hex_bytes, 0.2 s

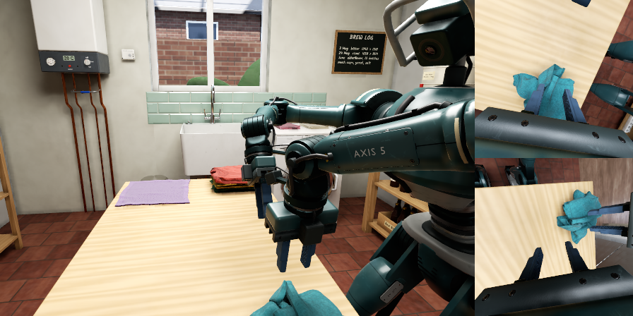R 67 288 596, 9 86 -51, 15 -52 -84, 44. L 106 312 448, -3 98 17, 96 -2 27, 37. Base. Camera 1230, 0 26 97, 100 -1 0

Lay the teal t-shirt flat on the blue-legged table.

8147E581C7EF7F77FA98F80D80F8918017FF8BBAA5800800800
